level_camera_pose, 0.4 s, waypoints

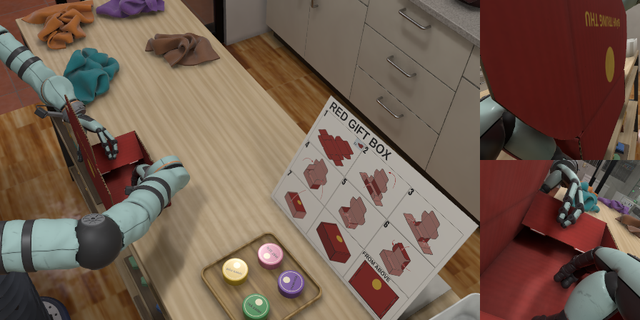R -250 1032 840, -35 94 -5, -28 -5 96, 47, tips 15 9 104, 18 69 106, 4 70 104. L -363 996 927, 10 75 -66, -96 25 13, 76, tips 13 4 105, 18 -83 106, 5 -86 105. Base. Camera 1897, 0 74 68, 100 0 0
R438758460465594495472495596047t500500500i500500500m500500500 L409749482510575434404525513076t500500500i500500500m500500500 B500500500

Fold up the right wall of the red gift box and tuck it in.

R437760459465593495472495596046t497501500i500499500m499499501 L409751483503584447406521529050t500484502i500511501m499512500 B500500499
